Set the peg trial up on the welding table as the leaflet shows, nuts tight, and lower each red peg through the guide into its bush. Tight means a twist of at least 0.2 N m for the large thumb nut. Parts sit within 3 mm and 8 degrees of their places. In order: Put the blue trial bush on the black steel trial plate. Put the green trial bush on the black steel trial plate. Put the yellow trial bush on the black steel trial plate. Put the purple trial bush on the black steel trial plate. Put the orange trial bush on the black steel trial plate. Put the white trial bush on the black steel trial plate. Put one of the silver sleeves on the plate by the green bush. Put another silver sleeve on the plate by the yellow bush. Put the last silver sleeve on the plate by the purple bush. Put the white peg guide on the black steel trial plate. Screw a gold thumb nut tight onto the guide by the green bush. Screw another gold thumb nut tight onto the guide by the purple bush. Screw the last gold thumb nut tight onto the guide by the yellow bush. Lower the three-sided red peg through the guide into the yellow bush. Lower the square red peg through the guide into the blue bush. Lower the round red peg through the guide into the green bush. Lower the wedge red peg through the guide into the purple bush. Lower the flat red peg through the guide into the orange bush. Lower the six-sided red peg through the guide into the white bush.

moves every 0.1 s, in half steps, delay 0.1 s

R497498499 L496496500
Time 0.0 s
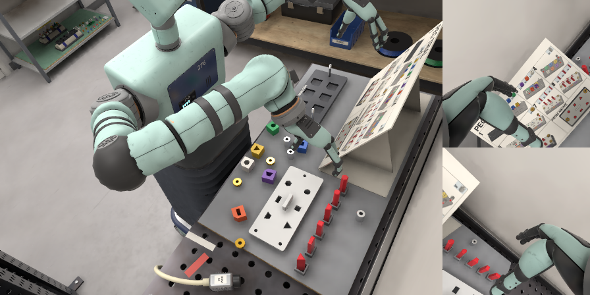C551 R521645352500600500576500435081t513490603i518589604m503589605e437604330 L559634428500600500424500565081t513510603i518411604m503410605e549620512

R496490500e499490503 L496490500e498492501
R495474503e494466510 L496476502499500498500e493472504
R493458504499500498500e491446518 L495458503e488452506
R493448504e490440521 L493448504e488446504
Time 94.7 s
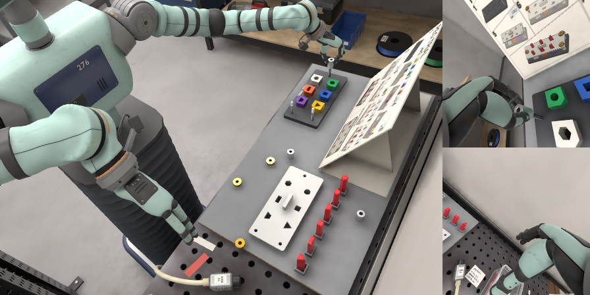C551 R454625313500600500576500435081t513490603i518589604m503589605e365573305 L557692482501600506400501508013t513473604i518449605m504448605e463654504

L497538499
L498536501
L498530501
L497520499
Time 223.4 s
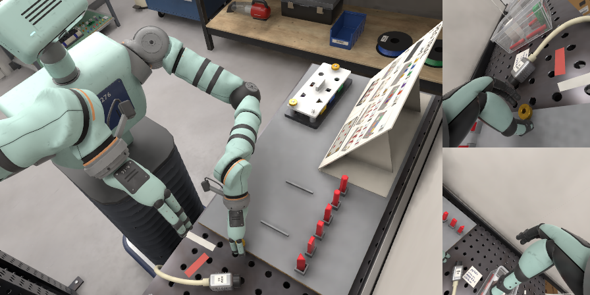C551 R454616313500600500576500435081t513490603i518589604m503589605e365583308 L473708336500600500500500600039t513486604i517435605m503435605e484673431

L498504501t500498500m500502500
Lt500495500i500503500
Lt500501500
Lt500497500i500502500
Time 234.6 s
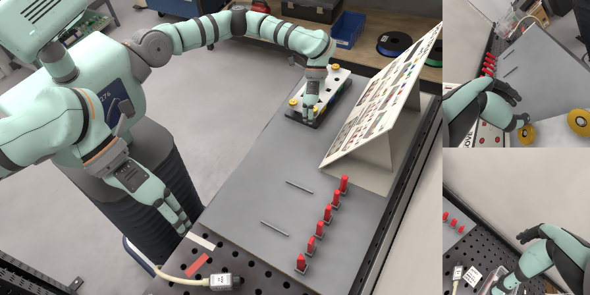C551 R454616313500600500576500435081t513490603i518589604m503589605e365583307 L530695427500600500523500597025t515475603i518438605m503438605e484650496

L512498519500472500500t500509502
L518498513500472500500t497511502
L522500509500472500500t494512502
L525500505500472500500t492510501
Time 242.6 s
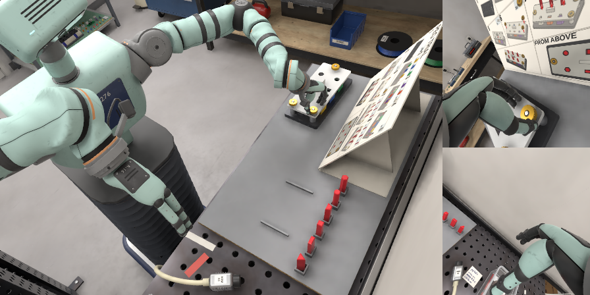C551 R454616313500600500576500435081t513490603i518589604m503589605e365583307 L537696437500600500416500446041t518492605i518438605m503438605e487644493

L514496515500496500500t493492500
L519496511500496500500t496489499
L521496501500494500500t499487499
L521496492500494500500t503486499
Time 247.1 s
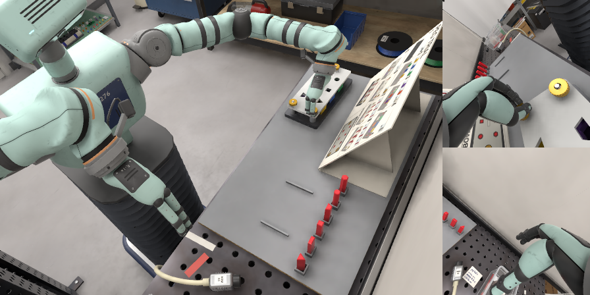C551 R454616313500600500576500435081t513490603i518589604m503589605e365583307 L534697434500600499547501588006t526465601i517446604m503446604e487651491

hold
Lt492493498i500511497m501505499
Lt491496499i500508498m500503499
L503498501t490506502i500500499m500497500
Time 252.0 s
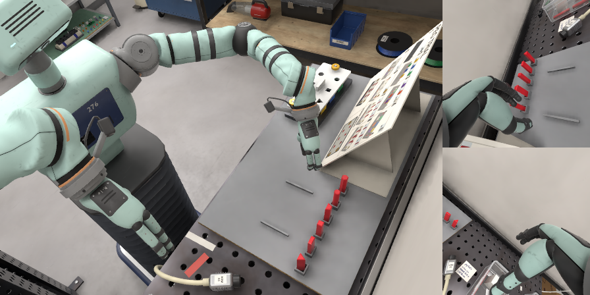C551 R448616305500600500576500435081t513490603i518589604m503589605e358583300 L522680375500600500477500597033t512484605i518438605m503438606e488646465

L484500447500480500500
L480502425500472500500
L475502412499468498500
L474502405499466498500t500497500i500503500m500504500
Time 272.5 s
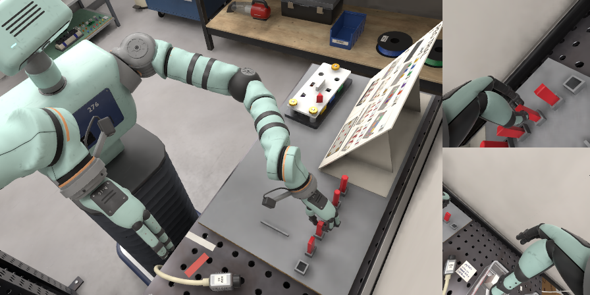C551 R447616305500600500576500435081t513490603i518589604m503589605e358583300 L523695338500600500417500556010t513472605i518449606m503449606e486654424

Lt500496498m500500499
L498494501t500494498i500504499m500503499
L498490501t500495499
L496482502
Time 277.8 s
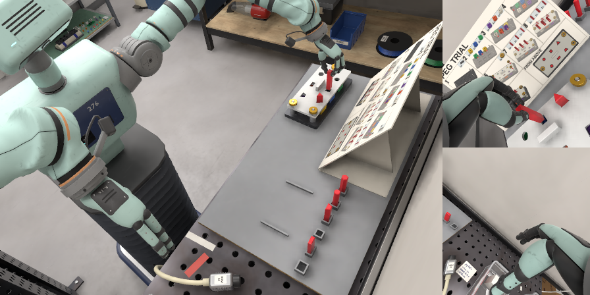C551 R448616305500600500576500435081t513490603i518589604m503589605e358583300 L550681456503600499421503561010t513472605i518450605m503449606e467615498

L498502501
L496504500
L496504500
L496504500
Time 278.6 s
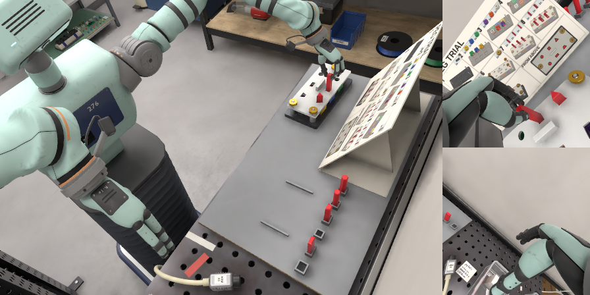C551 R448616305500600500576500435081t513490603i518589604m503589605e358583300 L551684456503600499421503561010t513472605i518450605m503449606e468617498

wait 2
L496494500
L495494498
L495494498
hold
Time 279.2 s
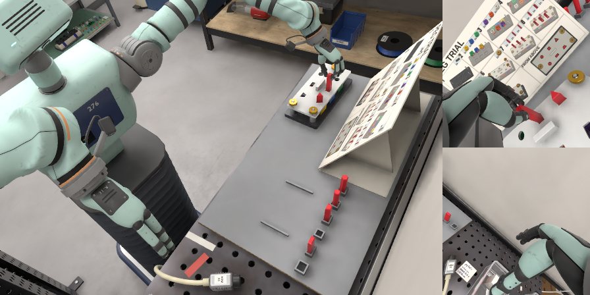C551 R448616305500600500576500435081t513490603i518589604m503589605e358583300 L550684456503600499421503561010t513472605i518450605m503449606e468617498

hold
L496502502
L496506502
L496508502498500501500
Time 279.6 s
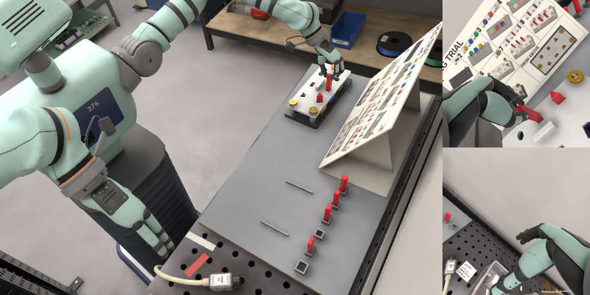C551 R448616305500600500576500435081t513490603i518589604m503589605e358583300 L550685456503600499421503561010t513472605i518450605m503449606e468617498

L496508502
L497504499
L497502499
L496502500
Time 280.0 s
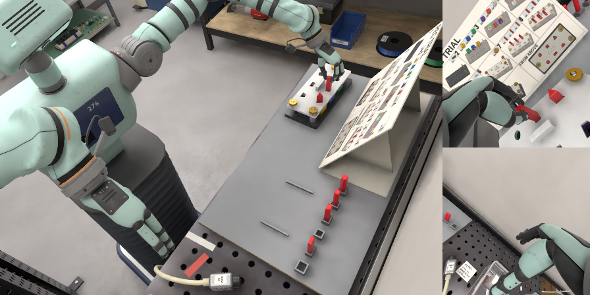C551 R448616305500600500576500435081t513490603i518589604m503589605e358583300 L550687456503600499421503561010t513472605i518450605m503449606e468619499

L496502500
L496502502
L496502502
hold
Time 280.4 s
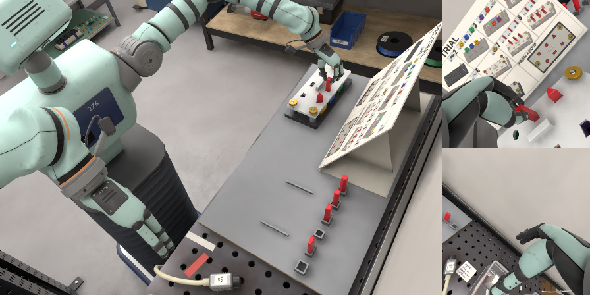C551 R448616305500600500576500435081t513490603i518589604m503589605e358583300 L550688456503600499421503561010t513472605i518450605m503449606e468620499

hold
hold
L497502499500502500500
L498508501501504502500
L498512501
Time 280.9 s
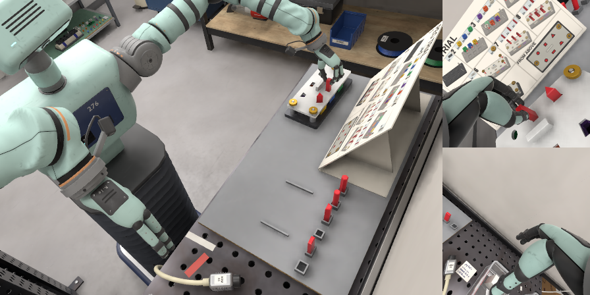C551 R448616305500600500576500435081t513490603i518589604m503589605e358583300 L550689456502600499422503562010t513472605i518450605m503449606e468621499

L496512502
L496510500
L496508500
L496504500
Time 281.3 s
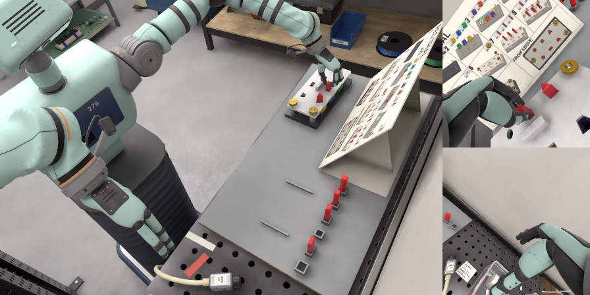C551 R448616305500600500576500435081t513490603i518589604m503589605e358583300 L550693456502600499422502563010t513472605i518450605m503449606e469624499

L496500502
L498498501
hold
hold
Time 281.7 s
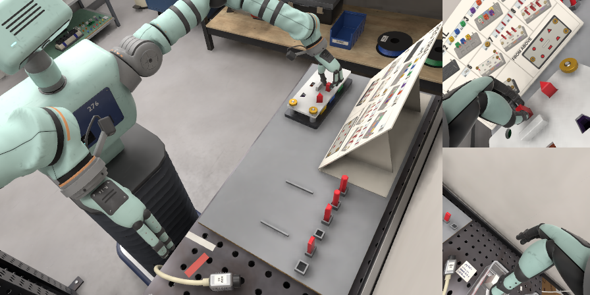C551 R448616305500600500576500435081t513490603i518589604m503589605e358583299 L550694456502600499422502562010t513472605i518450605m503450606e469625499

Lt500496499i500502499m500501499
Lt500499500i500501500m500501500
Lt500501500i500499500m500499500
Lt500501500i500499500m500499500
Lt500502500i500498500m500498500
Lt500503500i500497500m500497500
Li500497500m500497500
hold
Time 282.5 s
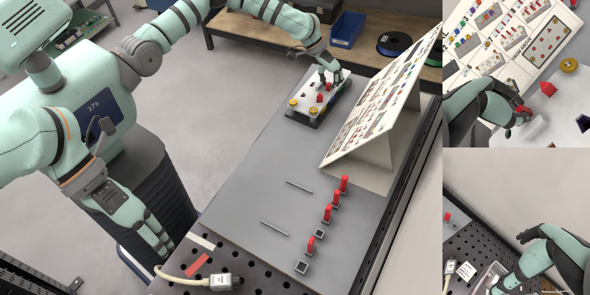C551 R448616305500600500576500435081t513490603i518589604m503589605e358583300 L551694456502600499422502562015t513475605i518447606m503447606e469625499

hold
Li499500500
hold
L497496499i500501500m500501500
L499494498
L497486499
L497476499
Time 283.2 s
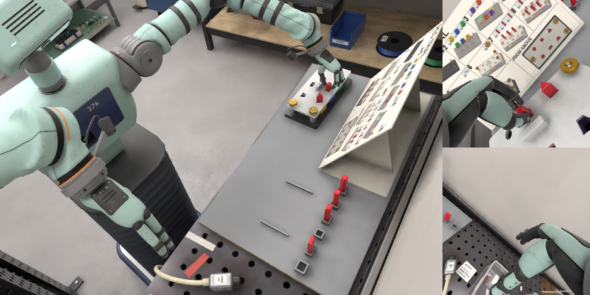C551 R448616305500600500576500435081t513490603i518589604m503589605e358583300 L551693456502600499422502562017t513476605i518446605m503446606e469625499

L496460496
L493448490
L489448474
L486454455
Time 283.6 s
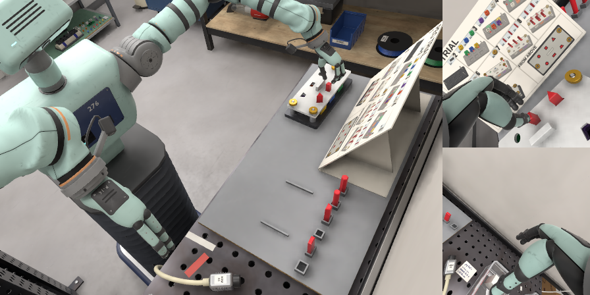C551 R448616305500600500576500435081t513490603i518589604m503589605e358583300 L550685454502600499422502562017t513476605i518446605m503446606e468620499

L482468433500498500500
L477484415
L474492405500498500500
L472496400
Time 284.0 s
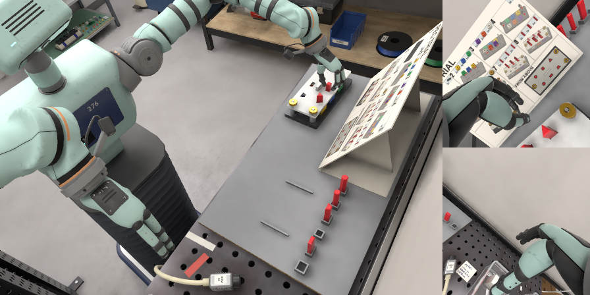C551 R448616305500600500576500435081t513490603i518589604m503589605e358583300 L546680438502600499421502562017t513476605i518446605m503446606e470620497

L473496397498498501500
L473494399498498501500t500501500i500498500m500498500
L472496400500498500500t500505500i500494500m500494500
L472496400500498500500
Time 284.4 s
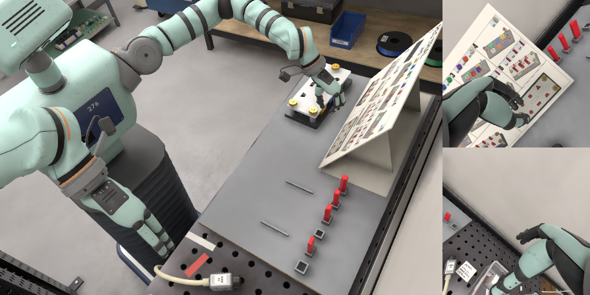C551 R448616305500600500576500435081t513490603i518589604m503589605e358583300 L541680415501600500420501560018t513476605i518445605m503445606e477630491

L472496400
L471496398500498500500
L471496398
L472496400500498500500
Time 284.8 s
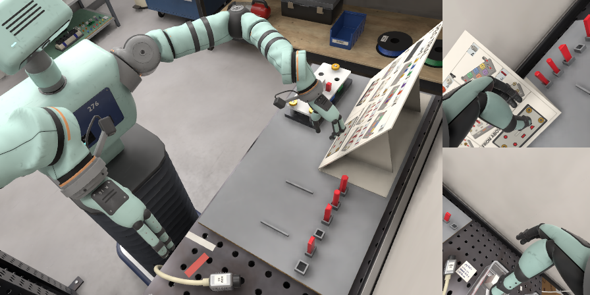C551 R448616305500600500576500435081t513490603i518589604m503589605e358583300 L535680393500600500419500559028t513480605i518440605m503440606e485639477

L472496400
L474496401499498498500
L485500409499498498500
L496506421500498500500
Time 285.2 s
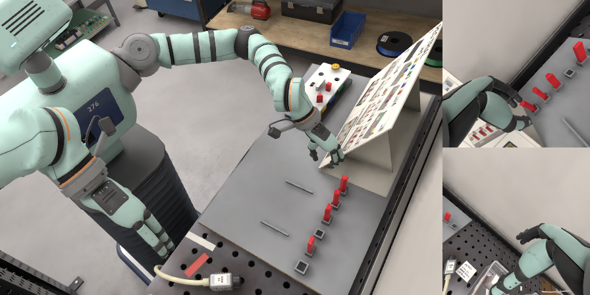C551 R448616305500600500576500435081t513490603i518589604m503589605e358583300 L530680370500600500418500558028t513481605i518440605m503440606e490645458

L510510441
L521512462
L522512482
L521508496
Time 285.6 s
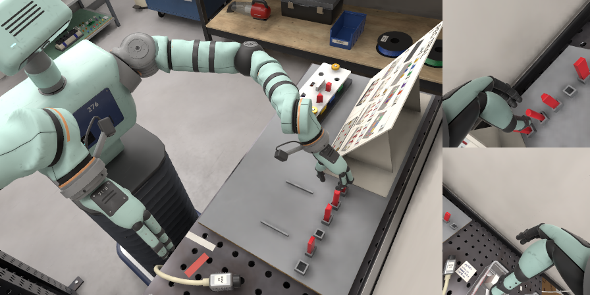C551 R448616305500600500576500435081t513490603i518589604m503589605e358583300 L533683358500600501418499557028t513481605i518440605m503440606e490647443

L512502501
hold
L499498503
hold
hold
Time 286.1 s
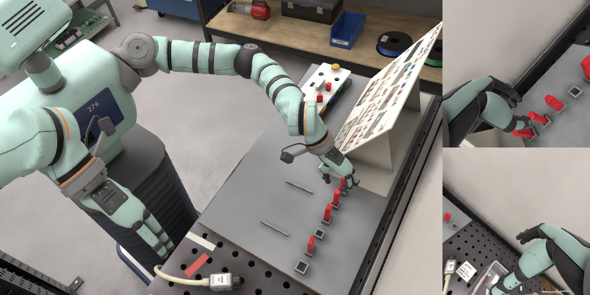C551 R448616305500600500576500435081t513490603i518589604m503589605e358583300 L536684358500600500418500557028t513481605i518440605m503440606e490648441

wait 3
L498498501
hold
L498496501
hold
L498500501
L499506503
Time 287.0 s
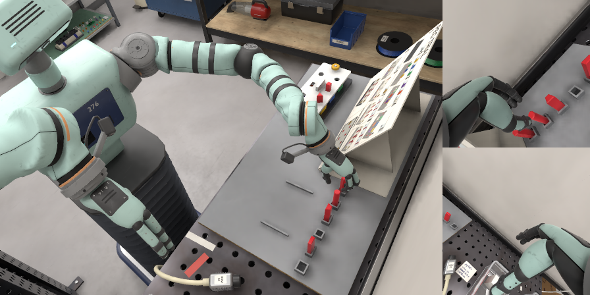C551 R448616305500600500576500435081t513490603i518589604m503589605e358583300 L536684358500600500418500557028t513481605i518440605m503440606e490648441

L501516502
L501526502
L501530502
L498532501
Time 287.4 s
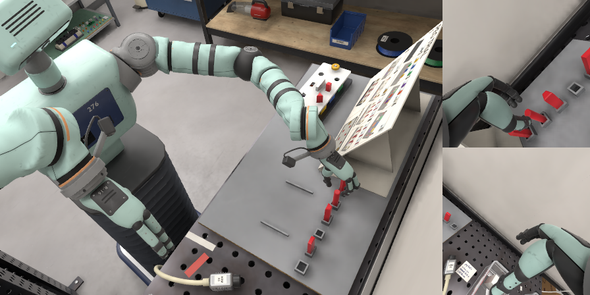C551 R448616305500600500576500435081t513490603i518589604m503589605e358583300 L537689358500600500418500557028t513481605i518440605m503440606e490650441

L497526499t500496500i500501500m500501500
L498516501t500494499i500503500m500502500
L498506501t500497500m500503500
L496500502t500496499m500502499
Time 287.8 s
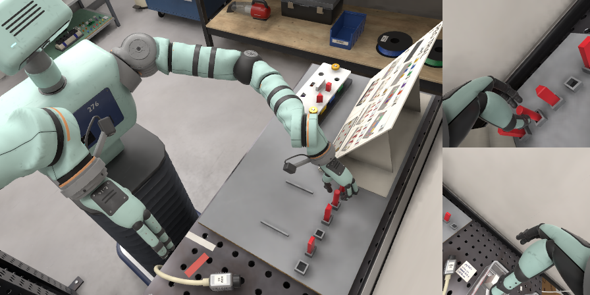C551 R448616305500600500576500435081t513490603i518589604m503589605e358583300 L537695358500600500418500557023t513477605i518442606m503441606e489653441

L496498502498498501500t500497499i500502499
Lt500501500i500502500m500502500
L498496501500500500500t500497500i500505500m500504500
hold
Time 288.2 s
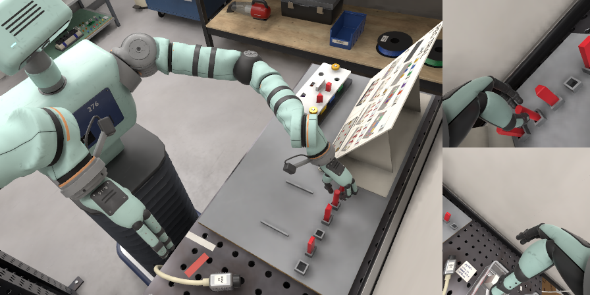C551 R448616305500600500576500435081t513490603i518589604m503589605e358583300 L537695358500600500417500556018t513475604i518444605m503444605e489653441

Li500505500m500505500
Lt499497500i500505500m500504500
Lt499497500i500505500m500504500
Lt500501500i500502500m500505500
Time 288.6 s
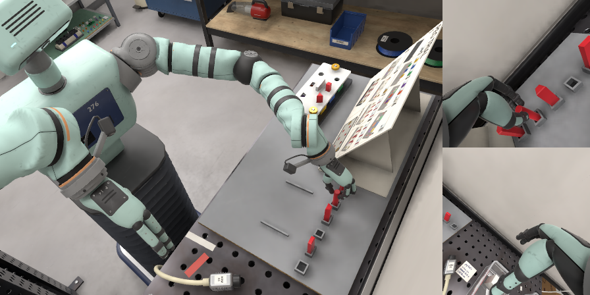C551 R448616305500600500576500435081t513490603i518589604m503589605e358583300 L537695358500600500418500557010t513472604i518450606m503449605e489653441

Lt500499500i500502500m501500500
Lt501496499i499503499
Lm500499500
L496492502t500494499m500501500
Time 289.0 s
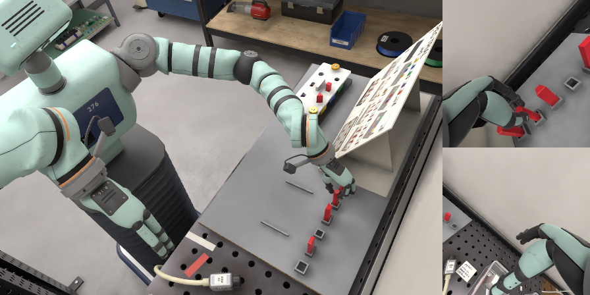C551 R448616305500600500576500435081t513490603i518589604m503589605e358583300 L537695358500600500418500557010t513473605i518451606m504450605e489653441

L496486502t500495499i500503499
L498478501m500502499
L497470499
L497464499
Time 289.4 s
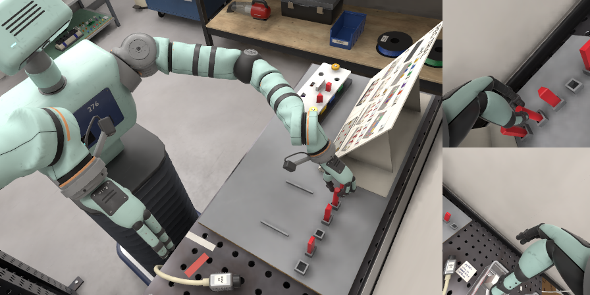C551 R448616305500600500576500435081t513490603i518589604m503589605e358583300 L537692358500600500418500557009t513472605i518451606m504450606e489652441

L496466502
L496470502
L498476501
hold
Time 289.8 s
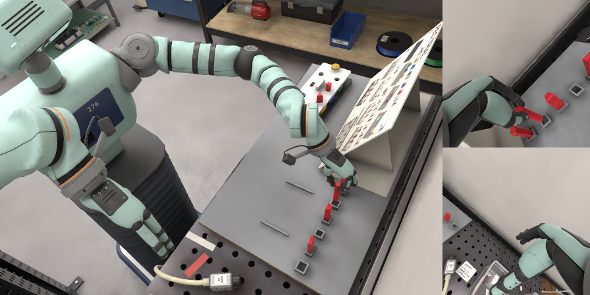C551 R448616305500600500576500435081t513490603i518589604m503589605e358583300 L537686358500600500418500557009t513472605i518451606m504450605e490649441

hold
hold
L492490511
L487482522
L481470541e504480543
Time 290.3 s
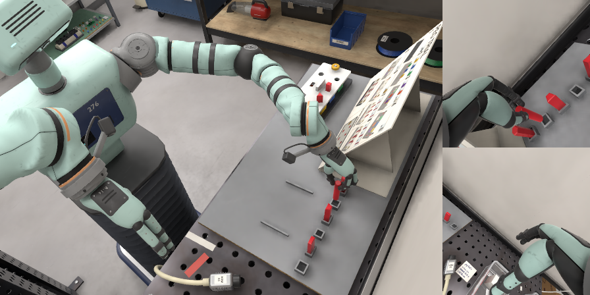C551 R448616305500600500576500435081t513490603i518589604m503589605e358583300 L536685359500600500418500557009t513472605i518451606m504450605e490649442

L476460559
L474454576500502500500
L475452587
L486460592
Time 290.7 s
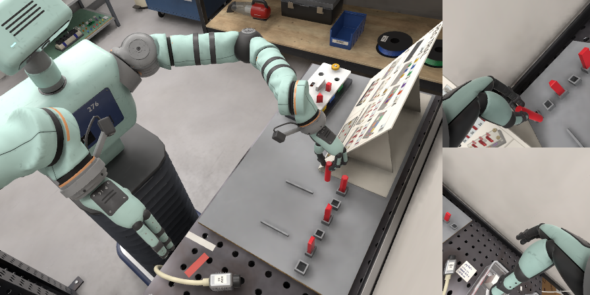C551 R448616305500600500576500435081t513490603i518589604m503589605e358583300 L532677371501600499418501557009t513472605i518451606m504450605e490643456

L501470594501502502500
L516482597
L527492603501502502500
L533496604501502502500
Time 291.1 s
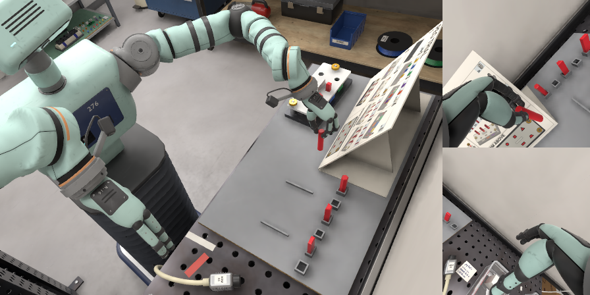C551 R448616305500600500576500435081t513490603i518589604m503589605e358583300 L532671392501600499419501558009t513472605i518451606m504450605e486636475

L534496602501502502500
L534496602
L534496602500502500500
L534496602
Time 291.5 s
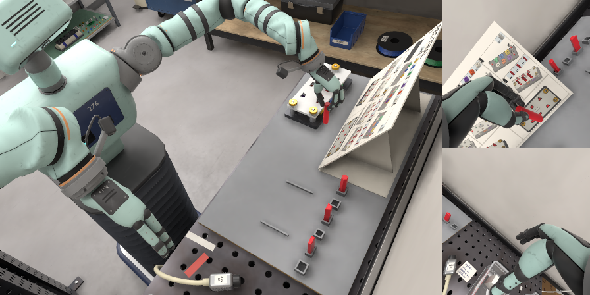C551 R448616305500600500576500435081t513490603i518589604m503589605e358583300 L540671415500600499419500559009t513472605i518451606m504450605e478628489

L534496602502502499500
L534496602503502501500
L534496602
L532496603502502499500
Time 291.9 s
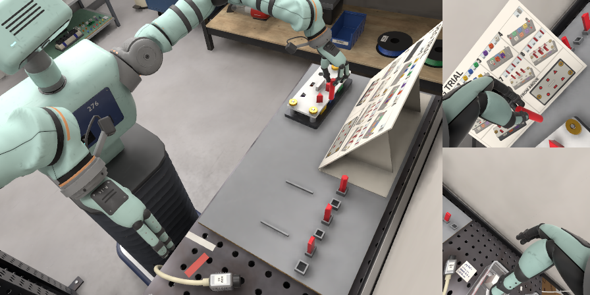C551 R448616305500600500576500435081t513490603i518589604m503589605e358583300 L549671438500600499421500561009t513472605i518451606m504450605e471621496

L531498601
L527506589500502500500
L522516574
L515526551502502499500
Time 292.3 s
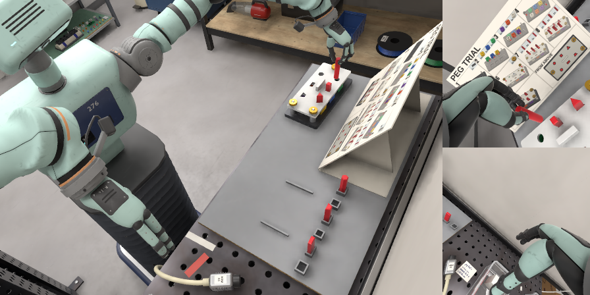C551 R448616305500600500576500435081t513490603i518589604m503589605e358583300 L556672460499600499421500562009t513472605i518451606m504450605e470621497

L508530529
L500526513
L496518502
L496506500
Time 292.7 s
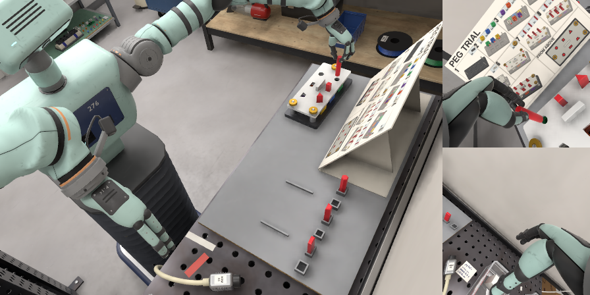C551 R448616305500600500576500435081t513490603i518589604m503589605e358583299 L559679468500600499422500563009t513472605i518451606m504450605e471627497

hold
hold
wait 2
L495496498
hold
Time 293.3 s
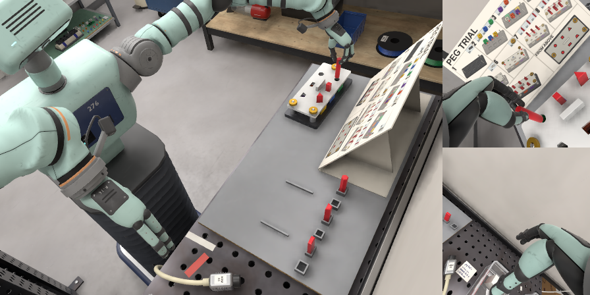C551 R448616305500600500576500435081t513490603i518589604m503589605e358583299 L559680468500600500422500563009t513472605i518451606m504450605e471627497

L495494498
hold
hold
hold
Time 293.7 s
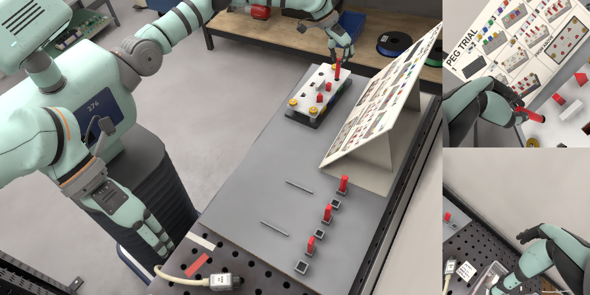C551 R448616305500600500576500435081t513490603i518589604m503589605e358583299 L559680467500600500422500563009t513472605i518451606m504450605e471627497

L497498499499500498500
L497500499
L497502499499500498500
L496502500
L496502500
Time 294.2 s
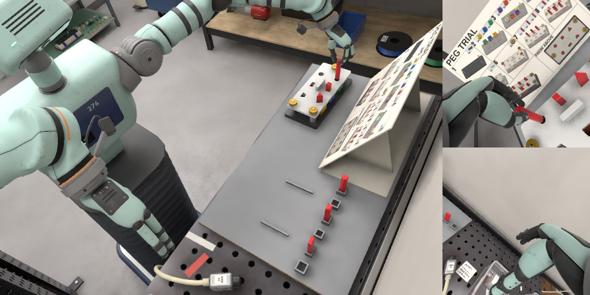C551 R448616305500600500576500435081t513490603i518589604m503589605e358583299 L559681467501600499422501563009t513472605i518451606m504450605e471627497

L496502500
L496502500
L496504500
L497506499
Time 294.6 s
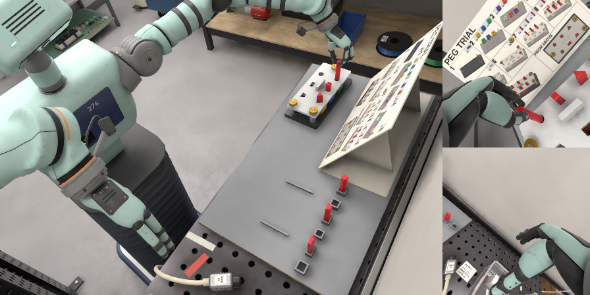C551 R448616305500600500576500435081t513490603i518589604m503589605e358583299 L559682467501600499422501563009t513472605i518451606m504450605e471628498

L497504499
L496500500
L496498500
hold
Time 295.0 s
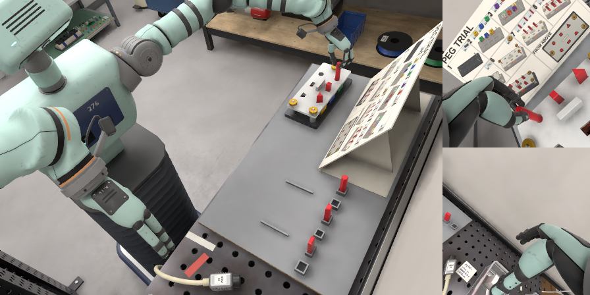C551 R448616305500600500576500435081t513490603i518589604m503589605e358583299 L559684467501600499422501563009t513472605i518451606m504450605e471629498

hold
L497500499
L497506499501500502500
L497508499
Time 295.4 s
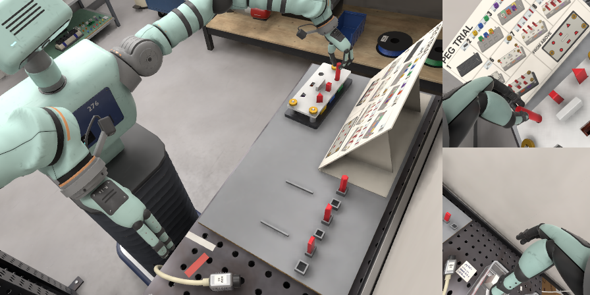C551 R448616305500600500576500435081t513490603i518589604m503589605e358583299 L559685467501600499422501563009t513472605i518451606m504450605e471629497

L496508500
L496506500
L496502500
L496502500
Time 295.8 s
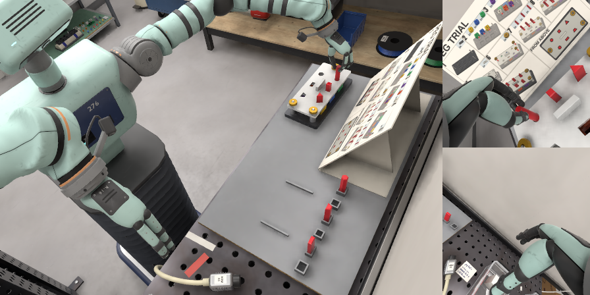C551 R448616305500600500576500435081t513490603i518589604m503589605e358583299 L559687467500600500422500563009t513472605i518451606m504450605e472631497

L496502500
L498502501
L498502501
hold
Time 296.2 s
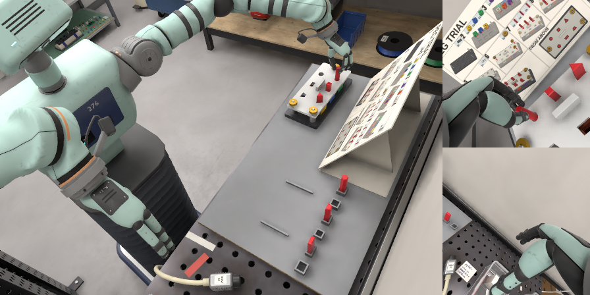C551 R448616305500600500576500435081t513490603i518589604m503589605e358583299 L559688467500600500422500563009t513472605i518451606m504450605e472632497

hold
hold
L496500500
L496506500
L496510500
